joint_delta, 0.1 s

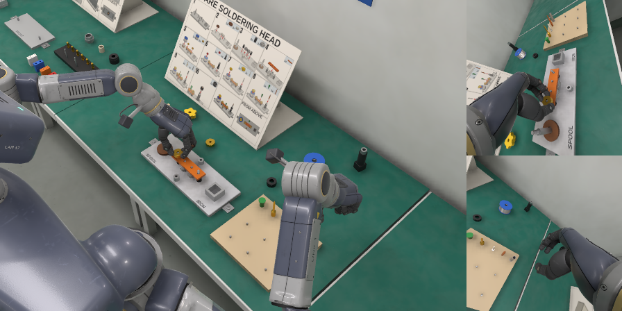R joints 75 76 -59 104 61 -91 31, 478 -395 192, 0 0 -100, 97 -26 0, 30, tips 15 24 124, 24 69 125, 6 69 125, -10 40 66, -22 39 59. L joints 34 81 -90 78 101 -56 -34, 541 56 57, 0 0 -100, -31 95 0, 14, tips 22 -32 124, 24 -64 125, 4 -59 125, -10 -41 56, -22 -41 51. Torso joints 500. Base. Camera -175 -587 1097, 56 37 -74, 54 -84 0

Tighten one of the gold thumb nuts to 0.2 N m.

R501500500500500500499501t499500500i500501500m500501500r500500500l500500500 L499500501499502497495486t490471487i497517494m501513493r500498499l500500500 B500500500
